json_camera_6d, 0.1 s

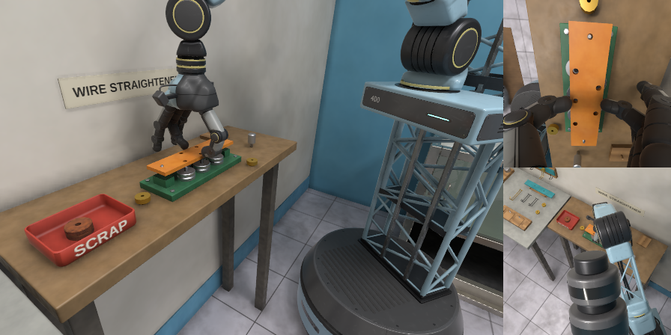R -135 -40 639, -6 89 45, -85 -28 45, 46, tips 0 -37 159, 30 95 176, 0 32 161, -30 95 176. Camera 307, 4 -90 -43
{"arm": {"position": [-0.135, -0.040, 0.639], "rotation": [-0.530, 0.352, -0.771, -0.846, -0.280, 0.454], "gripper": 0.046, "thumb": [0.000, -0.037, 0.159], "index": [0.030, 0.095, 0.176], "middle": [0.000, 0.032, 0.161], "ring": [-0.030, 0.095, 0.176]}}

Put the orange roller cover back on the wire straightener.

{"arm": {"position": [-0.135, -0.036, 0.641], "rotation": [-0.530, 0.351, -0.772, -0.846, -0.281, 0.454], "gripper": 0.031, "thumb": [0.000, -0.022, 0.152], "index": [0.030, 0.095, 0.176], "middle": [0.000, 0.009, 0.151], "ring": [-0.030, 0.095, 0.177]}}
